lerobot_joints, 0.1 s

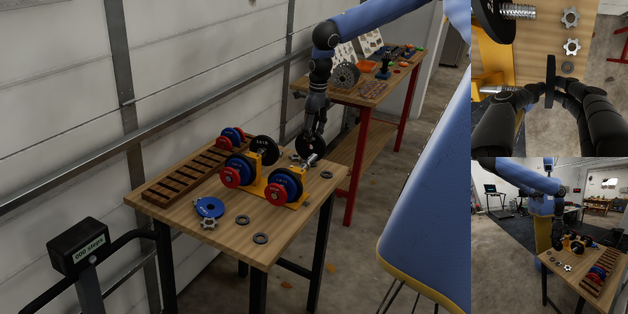R joints 118 48 -127 122 -68 6 -122, 646 -320 163, 1 0 -100, 18 -98 0, 9, tips 0 -16 176, 15 15 178, -15 15 178. Torso joints 738. Base. Camera -73 807 831, 60 -62 -50, -71 -70 1
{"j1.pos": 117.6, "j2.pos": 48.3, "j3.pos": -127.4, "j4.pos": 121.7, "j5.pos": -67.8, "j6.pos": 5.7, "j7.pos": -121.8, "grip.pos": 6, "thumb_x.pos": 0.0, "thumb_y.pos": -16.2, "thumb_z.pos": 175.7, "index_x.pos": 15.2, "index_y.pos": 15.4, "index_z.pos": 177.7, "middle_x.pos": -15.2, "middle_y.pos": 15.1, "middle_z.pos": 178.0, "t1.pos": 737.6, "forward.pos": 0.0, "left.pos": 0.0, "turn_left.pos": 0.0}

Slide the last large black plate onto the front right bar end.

{"j1.pos": 117.9, "j2.pos": 49.3, "j3.pos": -127.8, "j4.pos": 125.6, "j5.pos": -67.8, "j6.pos": 4.7, "j7.pos": -119.4, "grip.pos": 0, "thumb_x.pos": 0.0, "thumb_y.pos": 2.8, "thumb_z.pos": 166.7, "index_x.pos": 15.2, "index_y.pos": 0.5, "index_z.pos": 171.5, "middle_x.pos": -15.2, "middle_y.pos": -1.0, "middle_z.pos": 171.2, "t1.pos": 737.3, "forward.pos": 0.0, "left.pos": -0.1, "turn_left.pos": 0.0}
